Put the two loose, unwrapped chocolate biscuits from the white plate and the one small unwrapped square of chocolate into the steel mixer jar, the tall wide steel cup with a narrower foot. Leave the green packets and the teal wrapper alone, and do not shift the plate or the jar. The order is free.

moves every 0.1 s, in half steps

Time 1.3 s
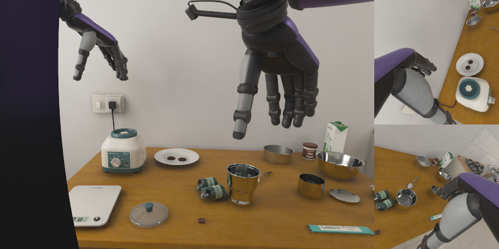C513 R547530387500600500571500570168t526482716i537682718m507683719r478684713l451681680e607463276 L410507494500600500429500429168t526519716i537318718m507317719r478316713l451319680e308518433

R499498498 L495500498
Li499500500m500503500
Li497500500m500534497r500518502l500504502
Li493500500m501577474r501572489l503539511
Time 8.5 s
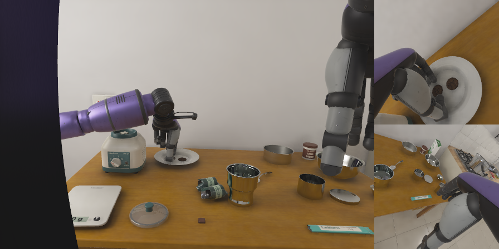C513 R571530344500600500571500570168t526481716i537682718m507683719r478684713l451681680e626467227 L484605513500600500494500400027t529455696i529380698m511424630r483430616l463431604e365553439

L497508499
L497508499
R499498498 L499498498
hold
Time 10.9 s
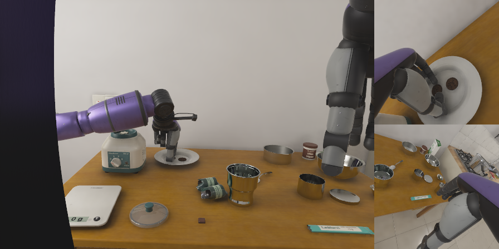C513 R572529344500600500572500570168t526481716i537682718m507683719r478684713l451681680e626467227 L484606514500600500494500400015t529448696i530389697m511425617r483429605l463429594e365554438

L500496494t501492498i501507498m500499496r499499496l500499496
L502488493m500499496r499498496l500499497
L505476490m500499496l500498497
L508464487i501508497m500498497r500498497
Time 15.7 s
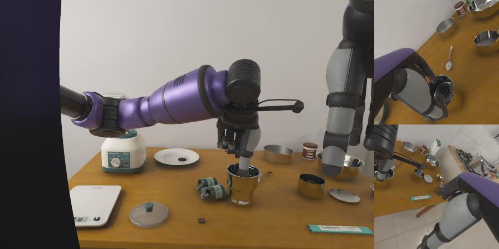C513 R572530344500600500572500570168t526481716i537682718m507683719r478684713l451681680e626467227 L549579427500600500479500402023t529453696i529383698m511424629r483430613l463433601e432539435

Ll501500503
Lm500500501r500499502l500499502
Ll500499502
hold
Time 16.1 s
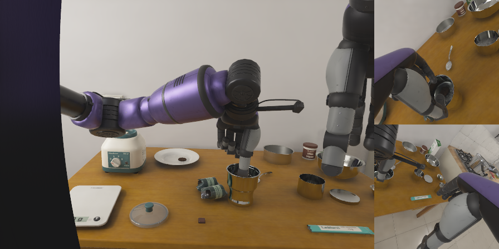C513 R572530344500600500572500570168t526481716i537682718m507683719r478684713l451681680e626467227 L549579427500600500479500402023t529453696i529383698m511424629r483429616l463432604e432539435

hold
hold
hold
hold
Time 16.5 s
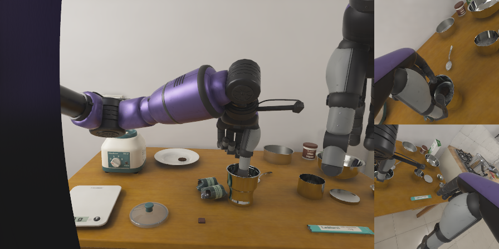C513 R572530344500600500572500570168t526481716i537682718m507683719r478684713l451681680e626467227 L549579427500600500479500402023t529453696i529383698m511424630r483429616l463432604e432539435

hold
L497484499t500501499i500499500
L493468505t500502499i500498500
L483452523t500502500e495464521
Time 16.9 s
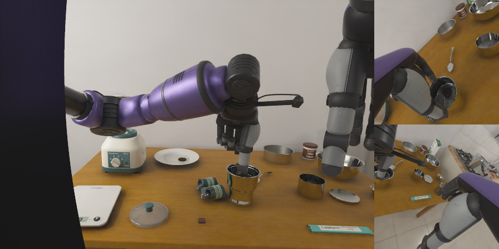C513 R572530344500600500571500570168t526481716i537682718m507683719r478684713l451681680e626467227 L548575428500600500479500402025t529454695i529381698m511424630r483429616l463432604e432538436

L472448542500502500500e475436543
L459456563500504500500e446412562
L448472580498506501500e424408566
L442486589e416440551
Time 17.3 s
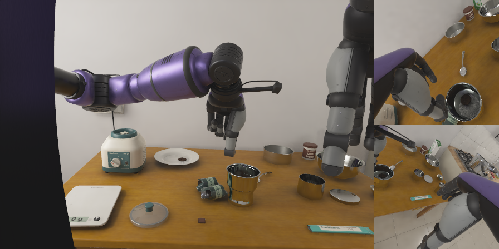C513 R572530344500600500571500570168t526481716i537682718m507683719r478684713l451681680e626467227 L539568444500600502475502403026t529455696i529381698m511424630r483429616l463432604e420520448

L442496589496504499500e417478534
L442506587497504499500e419498523
L444512586498504501500e423500517
L443518584500504500500e428502513
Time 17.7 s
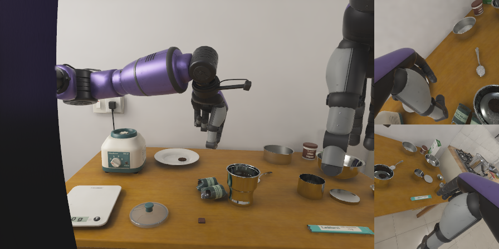C513 R572529344500600500571500570168t526481716i537682718m507683719r478684713l451681680e626467227 L527570463499600499471499404026t529455696i529381698m511424630r483429616l463432604e400516455

L443524584501504497500e431502510
L445528583501502497500
L447530583501502497500e442522497
L445534579501502497500
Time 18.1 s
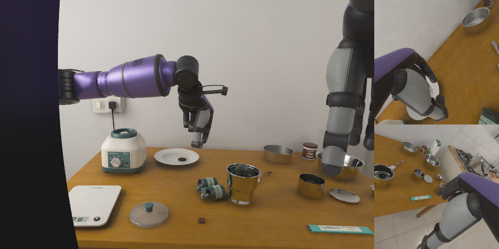C513 R572529344500600500571500570168t526481716i537682718m507683719r478684713l451681680e626467227 L515577481499600499468498405026t529455696i529381698m511424630r483429616l463432604e383517456

L447540578503502497500
L449544578503502497500
L450548573504502499500
L452552568504502499500
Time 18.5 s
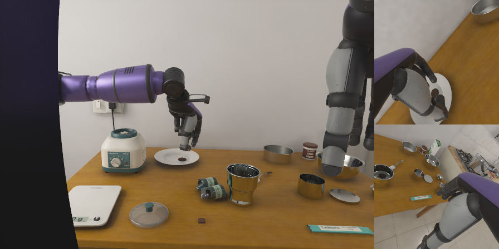C513 R572530344500600500571500570168t526481716i537682718m507683719r478684713l451681680e626467227 L504587498498600498465498407026t529455696i529381698m511424630r483429616l463432604e369519455

L456556562505502496500e475514494
L465554551e485514495
L472548535
L484536521
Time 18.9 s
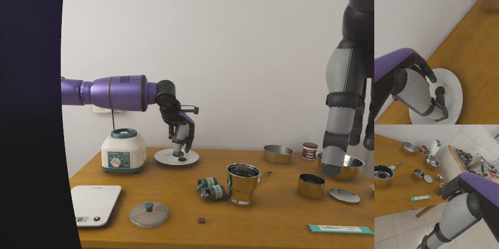C513 R572530344500600500572500570168t526481716i537682718m507683719r478684713l451681680e626467227 L498599509499600499464498407026t529455696i529381698m511424630r483429616l463432604e362520454

L491524510
L495512504
hold
hold
